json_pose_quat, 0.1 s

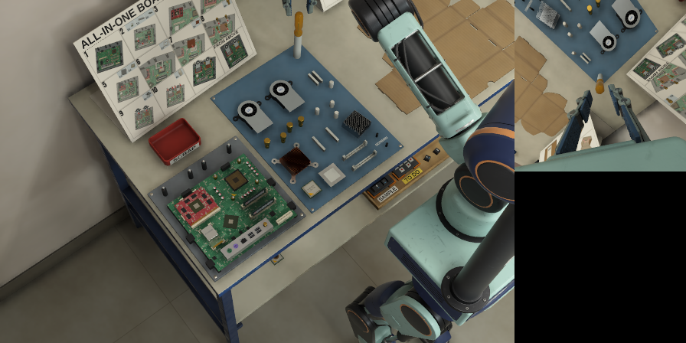R 685 -84 203, 0 -1 -100, 50 87 -1, 40. Base. Camera -184 678 1521, 38 -27 -88, -61 -80 -2
{"arm": {"position": [0.685, -0.084, 0.203], "rotation": [0.000, -0.257, -0.966, 0.003], "gripper": 0.040}, "base": [0.000, 0.000, 0.000]}

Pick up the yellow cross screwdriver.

{"arm": {"rotation": [-0.001, -0.258, -0.966, 0.003]}}
